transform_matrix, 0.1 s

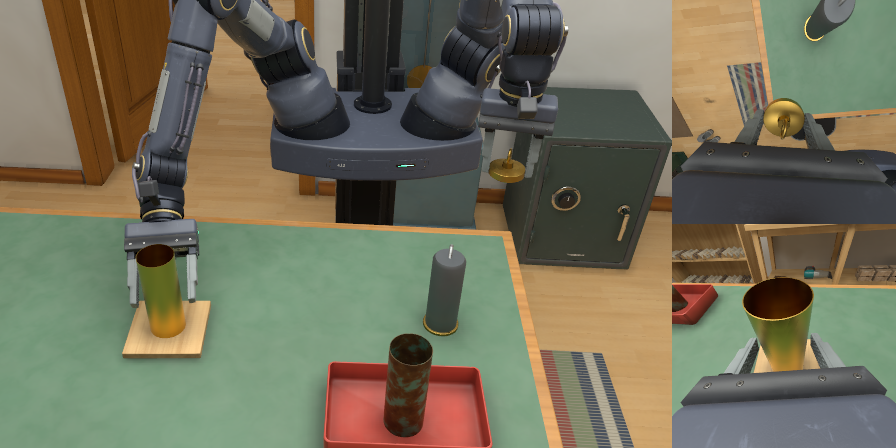R 634 -364 917, 88 11 -47, 13 -99 0, 75. L 485 181 1062, 0 0 -100, -26 -97 0, 57. Base. Camera 1414 -119 1623, -81 2 -59, 2 100 1
right matrix: 0.464 0.125 0.877 0.634 0.057 -0.992 0.111 -0.364 0.884 -0.001 -0.467 0.917; gripper: 0.075
left matrix: 0.966 -0.258 0.005 0.485 -0.258 -0.966 0.001 0.181 0.004 -0.002 -1.000 1.062; gripper: 0.057
base: 0.000 0.000 0.000

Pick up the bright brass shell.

right matrix: 0.464 0.124 0.877 0.633 0.057 -0.992 0.111 -0.365 0.884 -0.001 -0.468 0.918; gripper: 0.049
left matrix: 0.966 -0.258 0.005 0.485 -0.258 -0.966 0.001 0.180 0.004 -0.003 -1.000 1.062; gripper: 0.047
